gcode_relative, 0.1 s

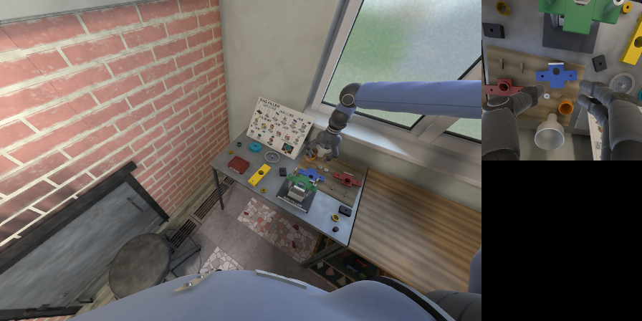R 748 -408 982, -1 3 -100, 45 89 2, 61, tips 0 -42 177, 15 41 178, -15 41 178. Base. Head 2 50. Camera 134 -6 1672, 64 3 -77, 4 -100 -1

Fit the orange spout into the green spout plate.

G91 G1 X18.9 Y-5.2 Z-12.9 A-0.3 B-0.1 C-0.2 S61.0
